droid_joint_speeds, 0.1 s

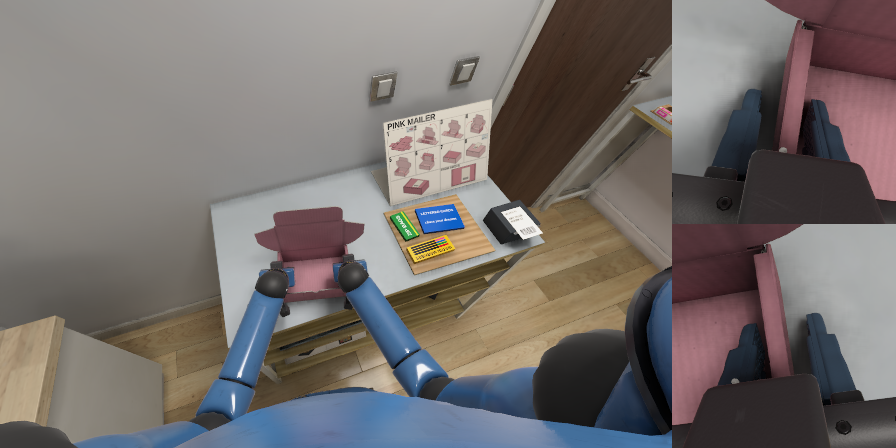R joints -21 -2 86 -19 -54 28, 519 -108 24, 57 -6 -82, -3 -100 5, 35. L joints -19 -1 86 -14 -52 22, 525 104 24, 57 1 -82, -3 -100 -3, 35. Torso joints 823. Base. Head -8 56. Camera 94 -9 888, 56 -8 -82, -14 -99 0

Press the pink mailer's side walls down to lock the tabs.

[0.00, -0.01, 0.04, 0.01, -0.03, -0.02, 0.63, -0.07, 0.03, -0.04, -0.17, -0.11, 0.16, 0.63, 0.000, 0.000, 0.000, 0.00, 0.00, 0.00]
